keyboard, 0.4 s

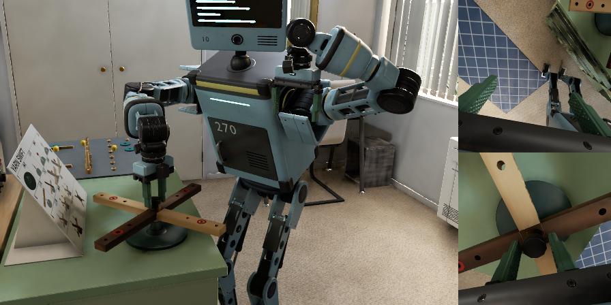R -202 530 1169, 0 100 0, 61 1 79, 42. L 178 275 1171, -1 100 0, -78 -1 62, 110. Base. Camera 643, 0 31 95, 100 -1 0

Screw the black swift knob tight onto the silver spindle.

R> q47
